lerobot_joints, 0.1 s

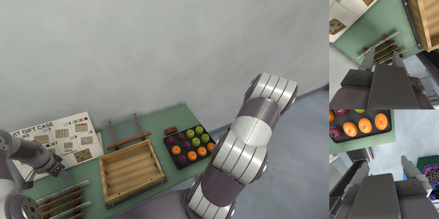R joints 60 23 27 104 0 27 -60, 239 -499 209, 0 0 -100, 0 -100 0, 94. L joints 17 35 22 94 0 29 -61, 446 308 176, 0 0 -100, -69 -72 0, 52. Torso joints 811. Base. Camera 16 -33 888, 63 -28 -72, -40 -92 0
{"right_j1.pos": 60.2, "right_j2.pos": 22.7, "right_j3.pos": 26.5, "right_j4.pos": 103.9, "right_j5.pos": 0.0, "right_j6.pos": 27.0, "right_j7.pos": -60.2, "right_grip.pos": 100, "left_j1.pos": 17.2, "left_j2.pos": 34.8, "left_j3.pos": 22.3, "left_j4.pos": 94.3, "left_j5.pos": -0.1, "left_j6.pos": 28.6, "left_j7.pos": -60.8, "left_grip.pos": 55, "t1.pos": 810.8, "forward.pos": 0.0, "left.pos": 0.0, "turn_left.pos": 0.0}

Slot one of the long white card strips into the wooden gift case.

{"right_j1.pos": 60.2, "right_j2.pos": 22.6, "right_j3.pos": 26.5, "right_j4.pos": 103.9, "right_j5.pos": 0.0, "right_j6.pos": 27.0, "right_j7.pos": -60.1, "right_grip.pos": 100, "left_j1.pos": 19.3, "left_j2.pos": 37.3, "left_j3.pos": 22.8, "left_j4.pos": 92.8, "left_j5.pos": -0.3, "left_j6.pos": 27.3, "left_j7.pos": -72.3, "left_grip.pos": 49, "t1.pos": 810.9, "forward.pos": 0.2, "left.pos": 0.0, "turn_left.pos": 0.0}
